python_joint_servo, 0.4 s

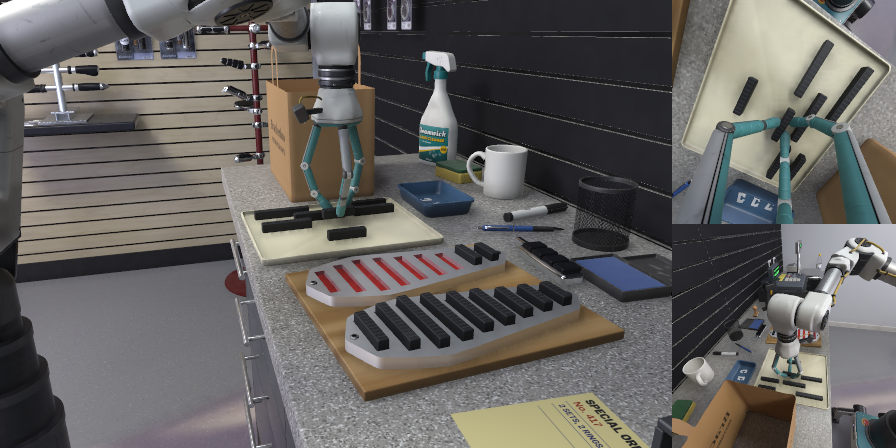R joints 115 12 -104 98 109 -78 -17, 565 76 33, 0 0 -100, -14 99 0, 14, tips 0 -12 200, 12 8 199, -12 8 199. Torso joints 285. Base. Camera 433 -833 323, 13 94 -33, 99 -14 -1
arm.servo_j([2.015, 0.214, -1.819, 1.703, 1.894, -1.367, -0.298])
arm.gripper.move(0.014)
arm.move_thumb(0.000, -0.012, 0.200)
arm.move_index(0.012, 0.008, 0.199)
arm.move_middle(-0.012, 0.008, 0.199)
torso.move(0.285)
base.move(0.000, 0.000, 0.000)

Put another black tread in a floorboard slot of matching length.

arm.servo_j([2.062, 0.303, -1.836, 1.682, 1.940, -1.400, -0.093])
arm.gripper.move(0.000)
arm.move_thumb(0.000, 0.004, 0.195)
arm.move_index(0.004, -0.002, 0.196)
arm.move_middle(-0.004, -0.002, 0.195)
torso.move(0.288)
